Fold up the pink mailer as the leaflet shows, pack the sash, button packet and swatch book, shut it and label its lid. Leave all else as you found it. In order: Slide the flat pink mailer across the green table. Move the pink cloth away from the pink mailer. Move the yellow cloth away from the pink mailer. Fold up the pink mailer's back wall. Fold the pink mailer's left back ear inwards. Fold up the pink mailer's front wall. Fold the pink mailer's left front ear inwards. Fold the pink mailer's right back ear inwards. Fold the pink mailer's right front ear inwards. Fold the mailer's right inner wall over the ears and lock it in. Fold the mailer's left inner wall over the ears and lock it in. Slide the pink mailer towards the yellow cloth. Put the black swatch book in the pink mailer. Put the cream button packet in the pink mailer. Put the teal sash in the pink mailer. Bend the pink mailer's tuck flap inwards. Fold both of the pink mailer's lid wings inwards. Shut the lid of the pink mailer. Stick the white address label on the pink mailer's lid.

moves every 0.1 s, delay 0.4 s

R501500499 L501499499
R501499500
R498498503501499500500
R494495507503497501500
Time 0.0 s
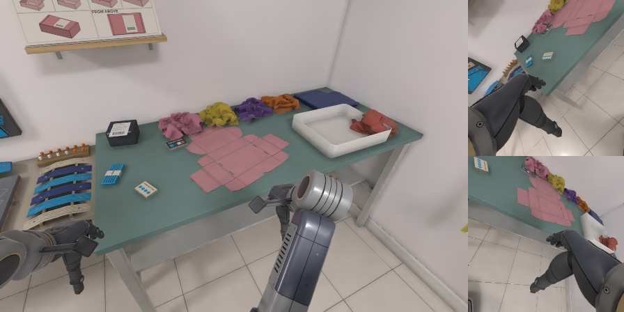C538 R528624344500600500485500599096t515488623i521606624m504606625r487607622l472604602e504622269 L422621315500600500515500401096t515512623i521394624m504394625r487393622l472396602e393618238 E491538

R490491513505496501500e502500506
R487488518506494501500e504500509
R482485522508492501500e504498511
R477481526510491501500e504498513
R473478528511490502500e506498515
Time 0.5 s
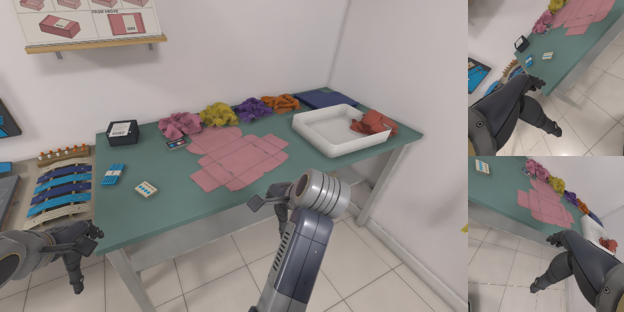C538 R526623345499600501483499599096t515488623i521606624m504606625r487607622l472604602e504621270 L422621315500600500515500401096t515512623i521394624m504394625r487393622l472396602e393618238 E491538

R470475529512488502500e507497517
R466473529512487502500e509496519
R463472529512487501500e511496521
R462472527513486501500e513496521
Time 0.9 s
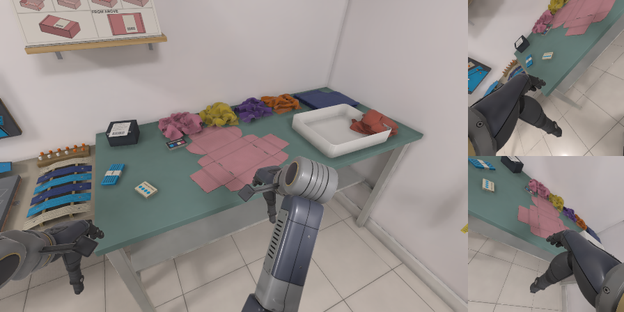C538 R518616356498599513472487595096t515488623i521606624m504606625r487607622l472604602e506621275 L422621315500600500515500401096t515512623i521394624m504394625r487393622l472396602e393618238 E491538

R460474525513485501500e515496522
R460477523511485501500e517495523
R462483521510486500500e520495524
R464489519508487499500e523495523
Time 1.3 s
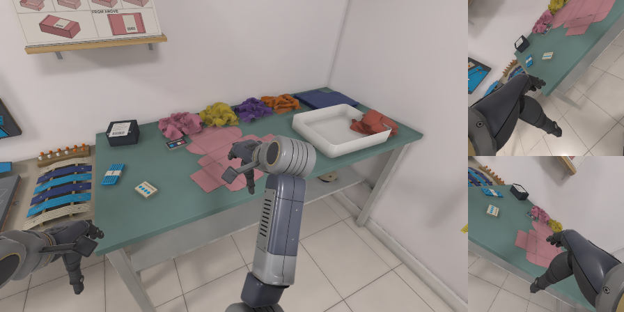C538 R502605370492595529455471584096t515488623i521606624m504606625r487607622l472604602e509619283 L422621315500600500515500401096t515512623i521394624m504394625r487393622l472396602e393618238 E491538

R468496518506488499500e525494523
R474501516505488499500e527492522
R480504515503489500500e529492521
R487504514502490501500e531490521
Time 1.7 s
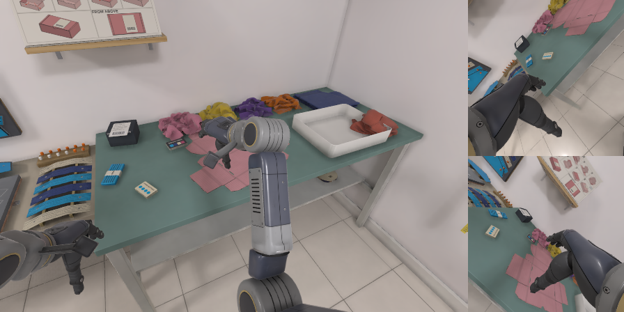C538 R484595381484590541438458566096t515488623i521606624m504606625r487607622l472604602e517616293 L422621315500600500515500401096t515512623i521394624m504394625r487393622l472396602e393618238 E491538

R495505512501492501500e533489520
R502507512500493501500e534487518
R509511513499495501500e535487515
R516515515497497500500e535486513
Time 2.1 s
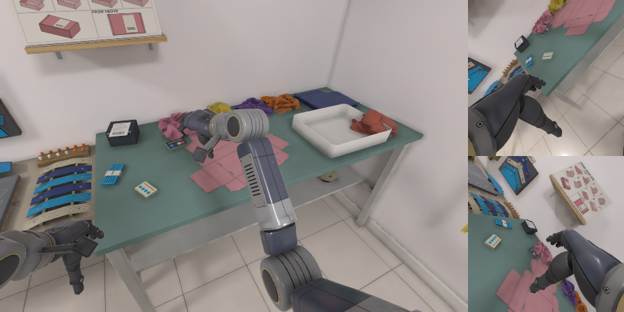C538 R471595389479587544426456551096t515488623i521606624m504606625r487607622l472604602e528613304 L422621315500600500515500401096t515512623i521394624m504394625r487393622l472396602e393618237 E491538

R522519516496499500500e534486511
R528520517495501500500e533486507
R533521516495503500500e531487505
R535521515495505500500e529488503
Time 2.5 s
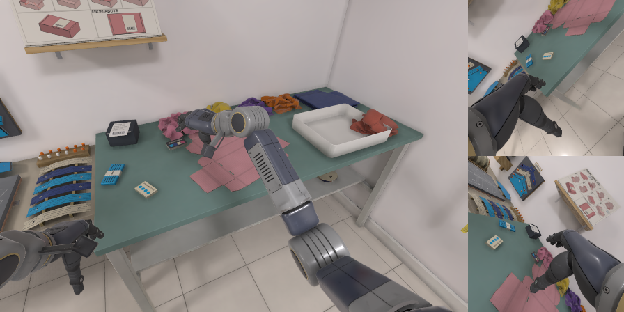C538 R471599395474587542421456544096t515488623i521606624m504606625r487607622l472604602e543607311 L422621315500600500515500401096t515512623i521394624m504394625r487393622l472396602e393618237 E491538

R536520515495506500500e526488502
R536518514495506500500e523488501
R535515512496505500500e520490499
R532513509497505500500e516493499
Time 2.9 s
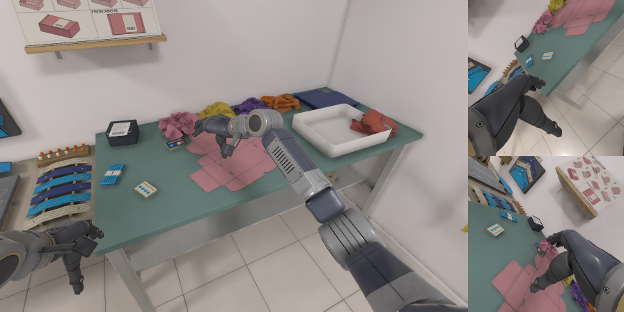C538 R483608402476590535422460548096t515488623i521606624m504606625r487607622l472604602e557601315 L422621315500600500515500401096t515512623i521394624m504394625r487393622l472396602e393618237 E491538

R527510507498505500500e513494499
R521508505498504500500e509495499
R514505503499503500500e506496500
R507502501
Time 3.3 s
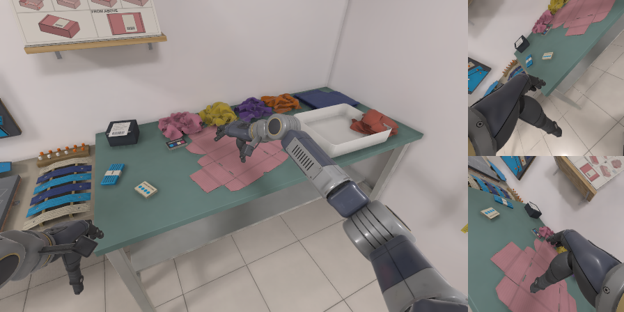C538 R498617409478593531426464557096t515488623i521606624m504606625r487607622l472604602e568596315 L422621315500600500515500401096t515512623i521394624m504394625r487393622l472396602e393618237 E491538

hold
hold
hold
hold
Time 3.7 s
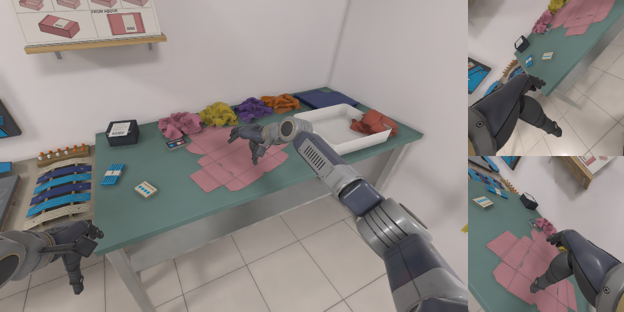C538 R508621412480594529430466563096t515488623i521606624m504606625r487607622l472604602e573594315 L422621315500600500515500401096t515512623i521394624m504394625r487393622l472396602e393618237 E491538

R500499498
R500498497
hold
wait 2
L501500501500501500500
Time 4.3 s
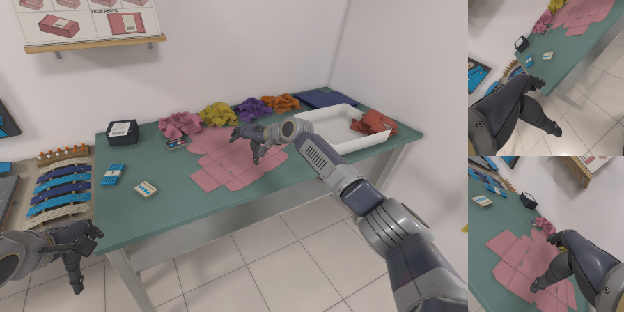C538 R508621412480594529430466563096t515488623i521606624m504606625r487607622l472604602e574594315 L422621315500600500515500401096t515512623i521394624m504394625r487393622l472396602e393618237 E491538

L502502506499504500500
L505506514498509501500e492490509
L507509523498514501500e487483514
L508510530497517500500e485479519
L509510535498518499500e486476524
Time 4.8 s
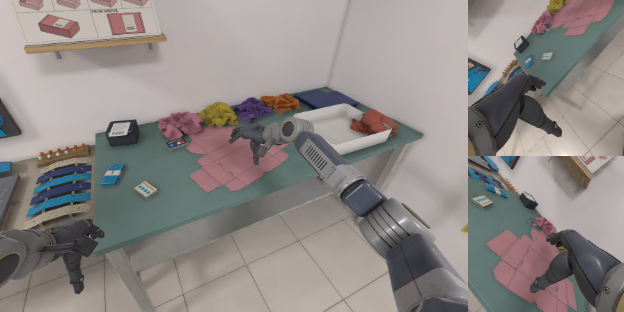C538 R508620412480594529430466563096t515488623i521606624m504606625r487607622l472604602e574594314 L422621316500600499514499401096t515512623i521394624m504394625r487393622l472396602e393618238 E491538

L508508539500518499500e487474526
L506505540501516499500e489473527
L504502538503513499500e492474525
L502499534504509499500e495477521
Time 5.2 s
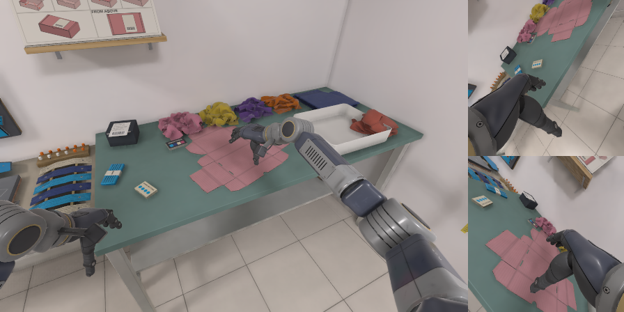C538 R508621412480594529430466563096t515488623i521606624m504606625r487607622l472604602e574594314 L425625327499600495492495400096t515512623i521394624m504394625r487393622l472396602e388612244 E491538

L501497527504506499500e497482517
L500496517503504499500e499488511
L500497507
L500499501
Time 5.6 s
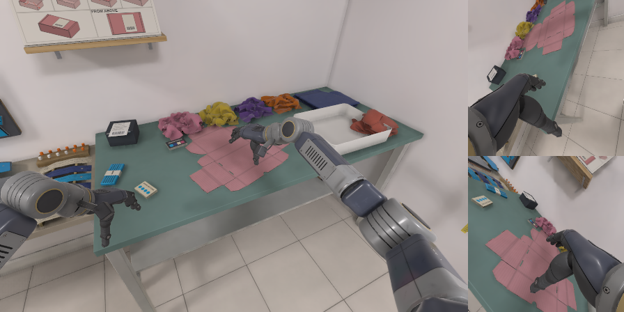C538 R508620411480594529430466563096t515488623i521606624m504606625r487607622l472604602e574594314 L427627344499600497470497405096t515512623i521394624m504394625r487393622l472396602e383600255 E491538

hold
hold
hold
hold
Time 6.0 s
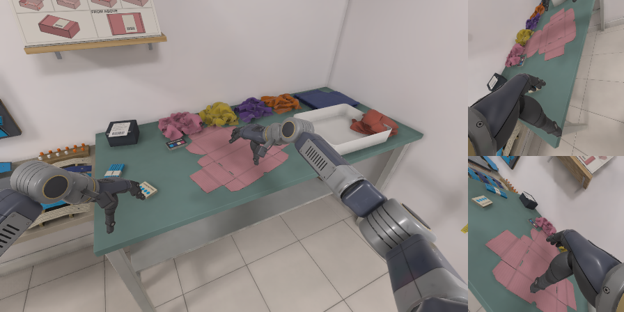C538 R508621411480594529430466563096t515488623i521606624m504606625r487607622l472604602e574594314 L427627351500600499465500406096t515512623i521394624m504394625r487393622l472396602e382594260 E491538

hold
L501498498
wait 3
B502498501
B506493503
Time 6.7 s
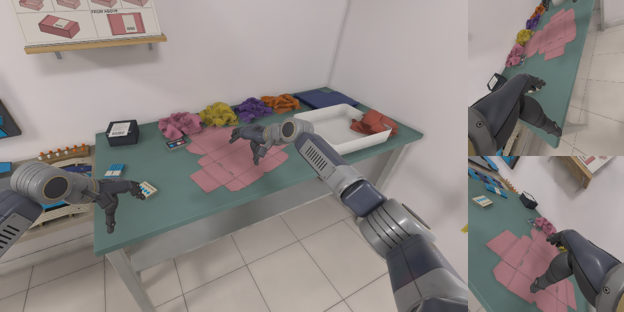C538 R508621411480594529430466563096t515488623i521606624m504606625r487607622l472604602e574594314 L427627351500600500465500406096t515512623i521394624m504394625r487393622l472396602e382595260 E491538

B511486506
B517479510
B523473513
B528467515
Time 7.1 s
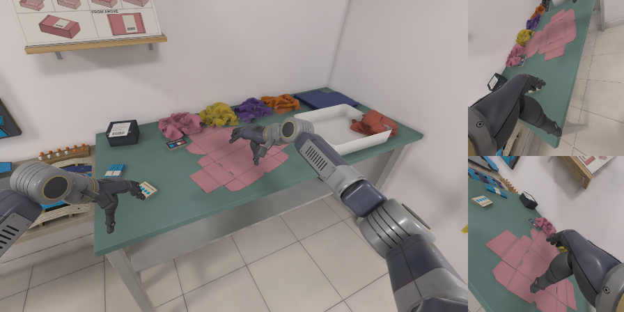C538 R508620412481594529430466563096t515488623i521606624m504606625r487607622l472604602e574595314 L427626351500600500465500406096t515512623i521394624m504394625r487393622l472396602e382595260 E491538

B532462517
B536457519
B539454521
B541451523
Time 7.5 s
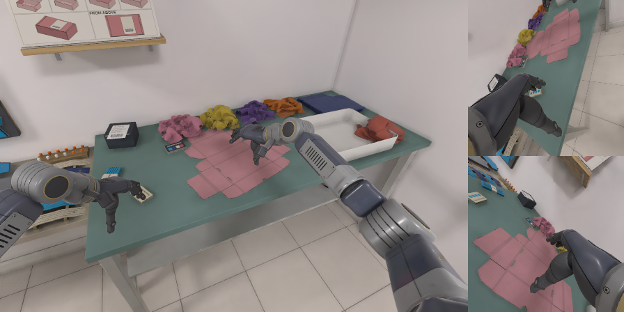C538 R509621412481594529430466563096t515488623i521606624m504606625r487607622l472604602e573595313 L427627352500600500465500406096t515512623i521394624m504394625r487393622l472396602e381595260 E491538

B543450524
B544449524
B544448524
B543449524
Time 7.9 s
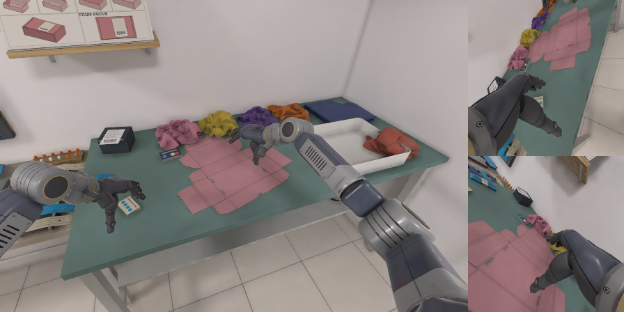C538 R508621412480594529430466563096t515488623i521606624m504606625r487607622l472604602e572594311 L427627351500600500465500406096t515512623i521394624m504394625r487393622l472396602e380595259 E491538

B542451523
B540453521
B537456520
B533461518
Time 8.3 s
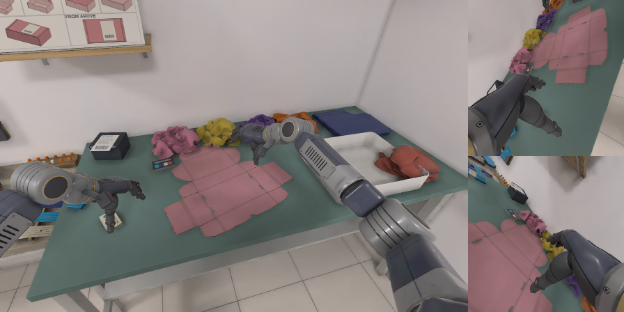C538 R508621411480594529430466563096t515488623i521606624m504606625r487607622l472604602e572594311 L427627351500600500465500406096t515512623i521394624m504394625r487393622l472396602e380595258 E491538

B529466516
R499498497500500500500 B524471513
B519477511
B513484508
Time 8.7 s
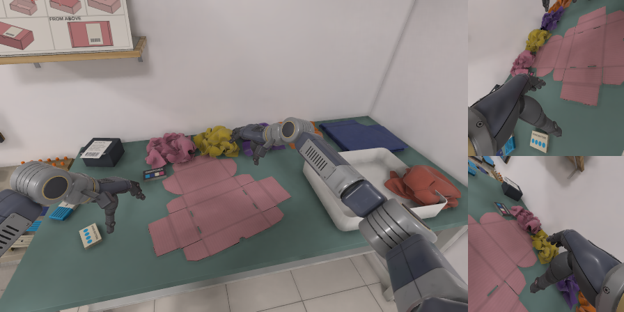C538 R508621411480594529430466563096t515488623i521606624m504606625r487607622l472604602e572594311 L427627351500600500465500406096t515512623i521394624m504394625r487393622l472396602e380595258 E491538

B508490504
hold
hold
hold
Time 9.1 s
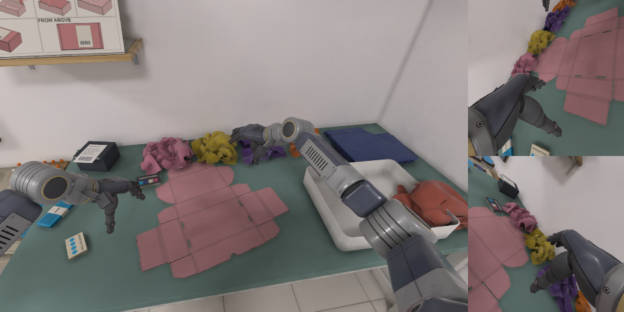C538 R508621411480594529430466563096t515488623i521606624m504606625r487607622l472604602e573594312 L427626350500600500465500406096t515512623i521394624m504394625r487393622l472396602e381595258 E491538

hold
hold
hold
hold
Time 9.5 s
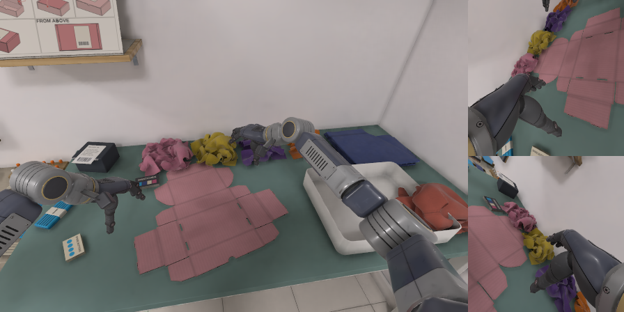C538 R508621411480594529430466563096t515488623i521606624m504606625r487607622l472604602e574595314 L427626351500600500465500406096t515512623i521394624m504394625r487393622l472396602e382595260 E491538

hold
hold
E512503
E535509
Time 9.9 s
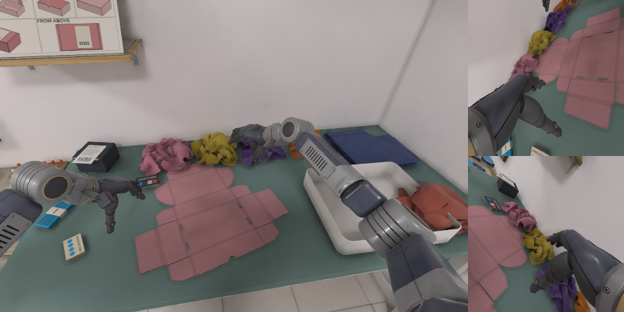C538 R508621411480594529430466563096t515488623i521606624m504606625r487607622l472604602e574594314 L427627351500600500465500406096t515512623i521394624m504394625r487393622l472396602e382595260 E491538

E557515
E564516
E549512
hold
hold
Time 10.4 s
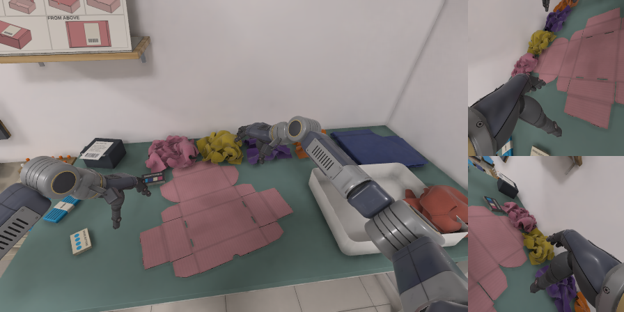C539 R517620411482594530434466566096t515488623i521606624m504606625r487607622l472604602e578594310 L433626355500600500460500408096t515512623i521394624m504394625r487393622l472396602e384594266 E494538

hold
hold
hold
hold
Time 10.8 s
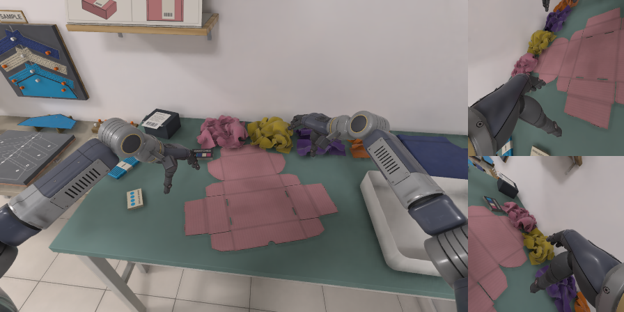C542 R558619403489594533450466580096t515488623i521606624m504606625r487607622l472604602e594593291 L463625367500600500441500419096t515512623i521394624m504394625r487393622l472396602e395593291 E507542

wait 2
Ri501500500m501500500r500484501l500495502
Ri502500500r500456492l502471507
Rm502500500r502437465l506442492
Ri502500500r503450448l507440464
Rr503476456l505465455
Rr501496478l501492466
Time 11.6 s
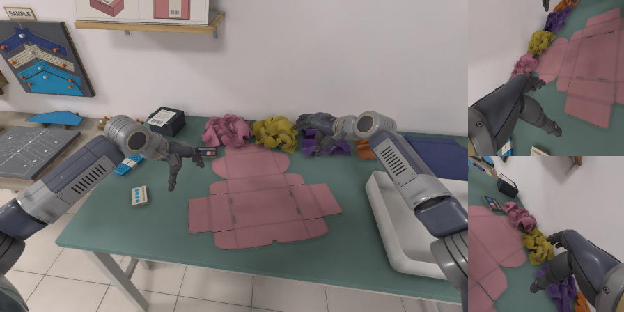C542 R560619402489594533451466580096t515488623i522606624m504606625r487598623l472601604e595593290 L464625367500600500440500420096t515512623i521394624m504394625r487393622l472396602e395593293 E508542

Rl500501488
Rr500501496l501500494
Lt511493502i500495498m500498500
Rr500500498l500500498 Lt543468499i502485493m500490498r499495498l499499499
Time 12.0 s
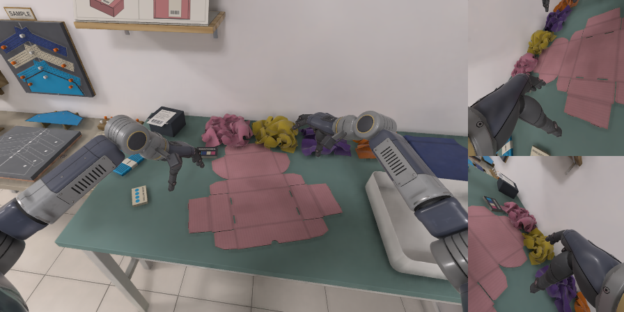C542 R560619402489594533451466580096t515488623i524605624m506606625r490539572l479538569e595593290 L464625367500600500440500420096t515512623i521394624m504394625r487393622l472396602e395593293 E508542

Rr500500499l500500499 Lt560437483i504470481m500476494r498486495l496494496
Lt547414463i505471479m500461482r496472485l492487489
Lt503412452i504475478m500465480r496470480l490485487
Lt484442466m500482488l492487487
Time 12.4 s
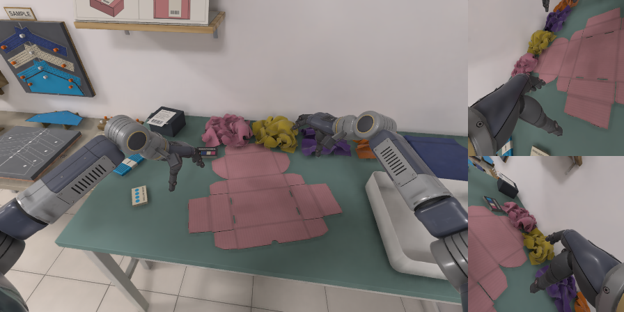C542 R560619402489594533451466580096t515488623i524605624m506606625r490540567l479539560e595593290 L464625367500600500440500420096t521509624i521392623m504393625r487393622l472396602e395593293 E508542

Lt483473484i501496496m500492492r499493494
Lt490493497m500501501r500500501l498495495
Lt493503507i501512512m501539520r501516512l499500500
Lt488511513i502521517m501593509r504570516l504533515
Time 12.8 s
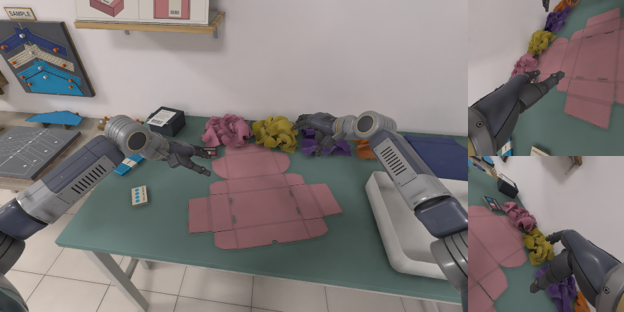C542 R560619402489594533451466580096t515488623i524605624m506606625r490540566l479539560e595593290 L464625367500600500440500420043t573415586i526360602m504352608r483363605l464385594e395593293 E508542

Lt482518515i503521516m501605465r507600481l513574502
Lt479517511i501521512m501571443r506582447l516578469
Lt483512507r504538445l509549450
Lt491503499i500509504l505513462
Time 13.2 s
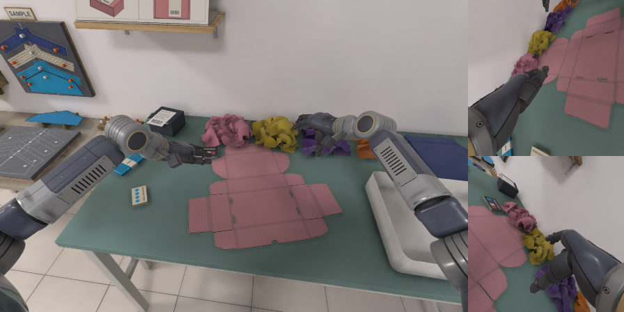C542 R560619402489594533451466580096t515488623i524605624m506606625r490540566l479539560e595593290 L464625367500600500440500420019t557401581i527364605m504370619r484368609l461381590e395593293 E508542

Lt498503500m500500493r500500493
R500500499 L500501499t500502500i500502501m500499495r500499494l501499496
R499513498 L499513498t500503501m500499496
R498529497 L498529496
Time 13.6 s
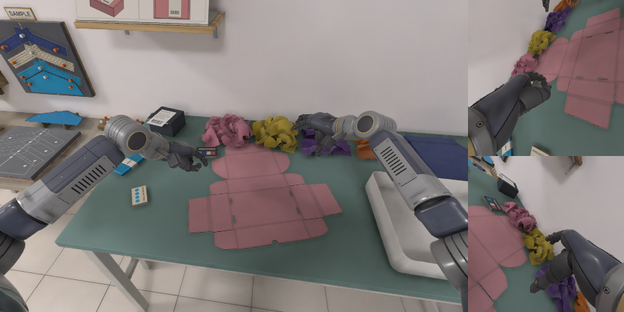C542 R560619402489594533451466580096t515488623i524605624m506606625r490540566l479539560e595593290 L464625367500600500440500420000t534420595i529388620m505461570r490463566l477464563e395593293 E508542

R497538497 L498537496
R497538497 L498538496e503518488
R498538496 L498538495501499500500e503516488
R498537496 L498537495
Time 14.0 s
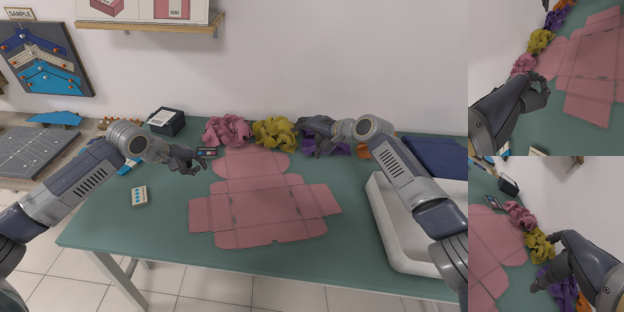C542 R559624402489594533451466580096t515488623i524605624m506606625r490540566l479539560e594594290 L464629367500600500440500420000t533422594i529390621m505460565r490462559l478462555e396595292 E508542

R499529497 L499529497
R500519498 L499519499
R500513499 L500514499
R500511499 L500512498
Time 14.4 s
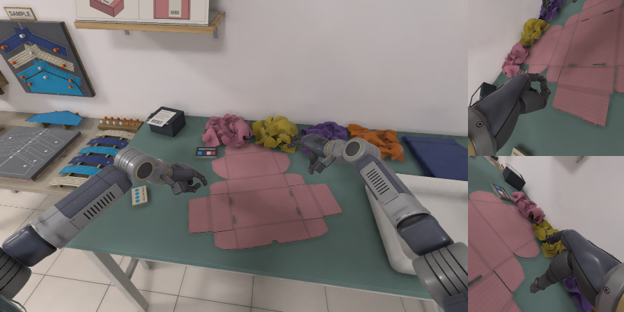C542 R558641401489594533451466580096t515488623i524605624m506606625r490540566l479539560e591602287 L463647365500600500441500420000t533422594i529390622m505460564r490462559l478462555e397603286 E508542

R500508498 L500507499
L500506499
R501508499500499500500
Rt502500500 Li500503501
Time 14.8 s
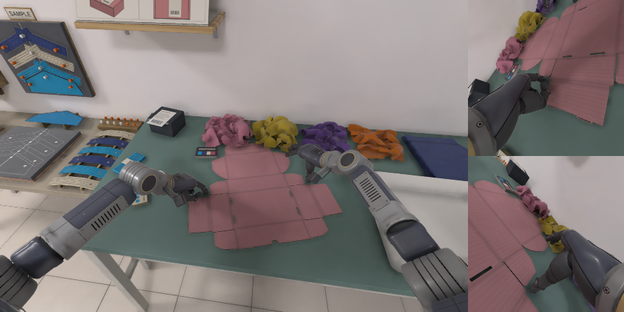C542 R558649401489594534451465580096t515487623i524605624m506606625r490540566l479539560e587606287 L463655365500600501441501420000t533422594i529390621m505460564r490462559l478462555e399608283 E508542

Rt502500500
Li500503501
R499503495t502500500 L504501496i499503501
R497499489e510505490 L506497492i499504502
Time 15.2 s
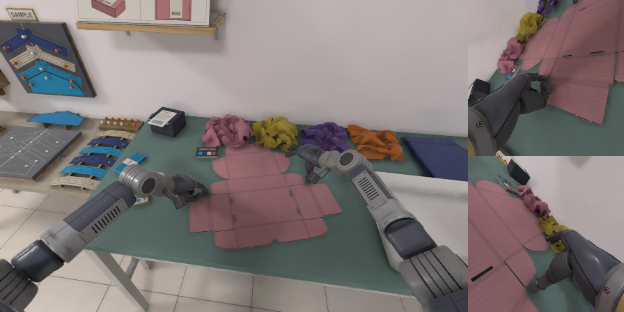C542 R558650402490594533450466580096t514488623i524605624m506606625r490540566l479539560e587606289 L463656366502600502441503420000t533422594i529388621m505460564r490462559l478462555e399609283 E508542

R494498479500496500500t503499500 L504496484498501502500
R491499469499491499500t503499500 L497497477499502502500
R489500463498489498500 L493499475499503501500i501503501e491500484
R489501462497488498500 L492499476499504500500e491499484
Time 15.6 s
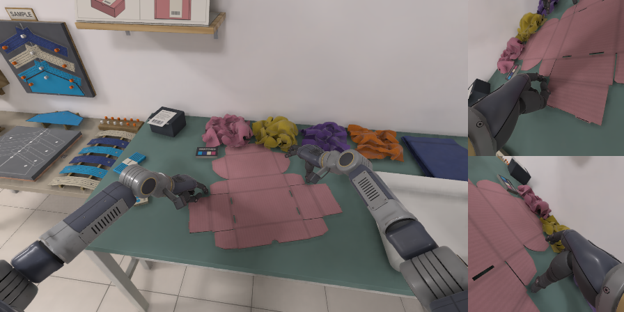C542 R558650400490594533450467580096t513489623i524605624m506606625r490540566l479539560e587606288 L464656365502600502441502419000t533422594i528389621m505460564r490462559l478462555e399609282 E508542

R490501462496488498500 L492500479499504500500e492499484
R491502462496489497500 L493500481499505500500
R492502461496489498500 L494500481500505501500i501500500
R492501459495489498500t500499500e509505483 L493500481500506501500
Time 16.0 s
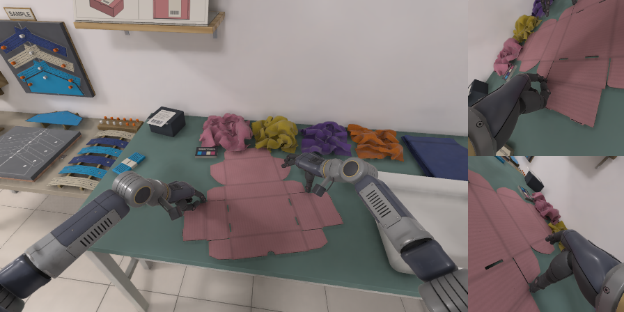C542 R553650387489595529439470574096t516488623i524605624m506606625r490540566l479539560e592610280 L462655356500600501438501421000t533422594i528391622m505460564r490462559l478462555e396610276 E508542

R493502458495489498500e509504482 L493500482499506500500
R493502459495489499500e507506482 L494500484499506500500
R493501461495490500500e505506483 L495500486500507500500
R494501464496491500500e504505484 L496500488500506500500
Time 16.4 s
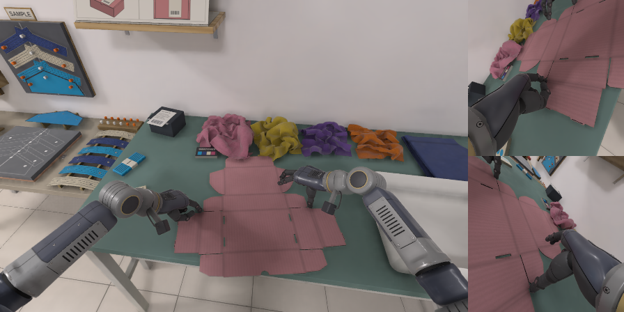C542 R550651369488597521426477563096t516488623i524605624m506606625r490540566l479539560e597614271 L459655347500600501433501426000t533422594i529391622m505460564r490462559l478462555e393610268 E508542

R496501470497493500500t501500500 L497500489500505500500
R497501475497494500500 L498500491500504501500i499500500
R497500478497496500500 L498500493499504501500
R497500480498498500500 L498500493499504500500
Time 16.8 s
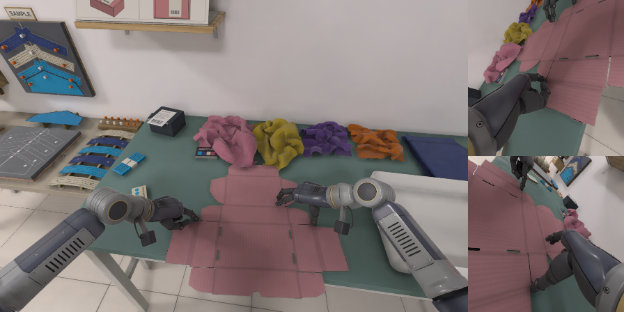C542 R546651352487598513417482552096t515487623i524605624m506606625r490540566l479539560e600616263 L456655341501600501426501433000t533422594i529391622m505460564r490462559l478462555e391609262 E508542

R498500487499499500500
L500500498500501500500
R500500499 L500500499
Li501501500
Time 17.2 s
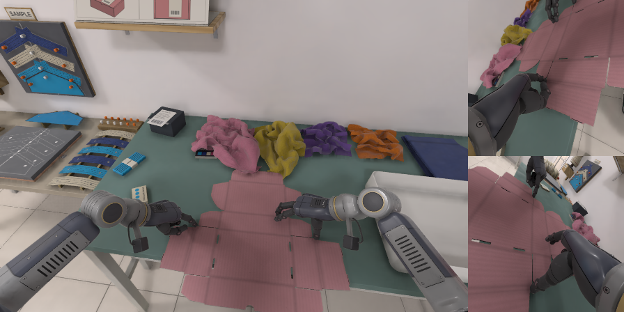C542 R545652341487599508413484546096t515487623i524605624m506606625r490540566l479539560e601618257 L455655337500600500422500438000t533422594i528390621m505460564r490462559l478462555e389608260 E508542

hold
hold
Li501500500
R501500499t500501500
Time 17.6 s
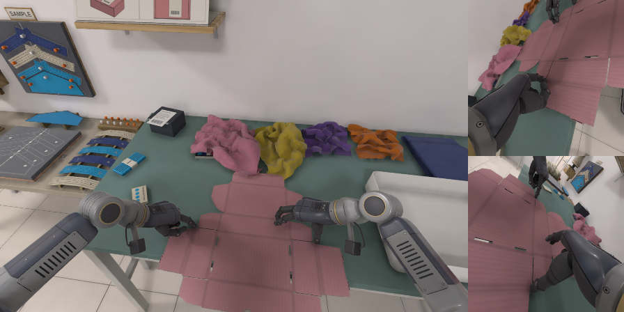C542 R545652339487599507412485546096t515487623i524605624m506606625r490540566l479539560e601619254 L455655337501600500421500439000t533422594i528390621m505460564r490462559l478462555e389608259 E508542

hold
hold
hold
hold
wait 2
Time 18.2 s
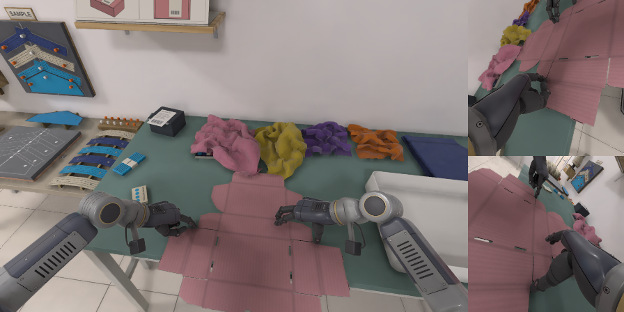C542 R545652339487599507412485546096t515488623i524605624m506606625r490540566l479539560e601619254 L455655337500600500421500439000t533422594i529390621m505460564r490462559l478462555e389608259 E508542

hold
Rt500501499
hold
Rt500503500
Rt500501501
hold
Rt500500501
Rt500499500
hold
